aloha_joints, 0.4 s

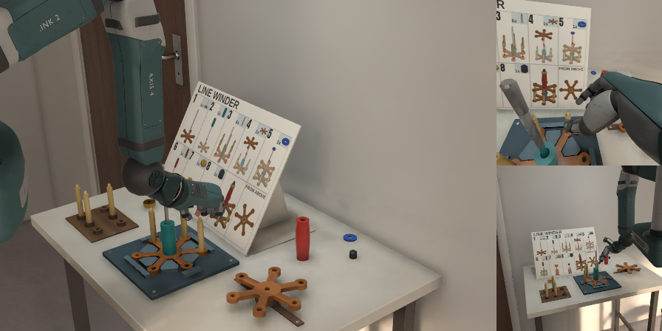R joints -30 63 121 -53 49, 477 285 873, 7 57 -82, 99 -12 0, 23, tips 15 20 124, 15 73 126, 6 43 74. Torso joints 786. Camera 184 -971 1538, 28 87 -40, 95 -31 -3
[-0.529, 1.098, 2.107, -0.925, 0.860, 0.24, 0.015, 0.020, 0.124, 0.015, 0.073, 0.126, 0.006, 0.043, 0.074, 0.786]

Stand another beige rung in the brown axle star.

[-0.613, 0.952, 2.064, -0.724, 0.847, 0.24, 0.016, 0.020, 0.124, 0.015, 0.073, 0.126, 0.006, 0.044, 0.074, 0.786]
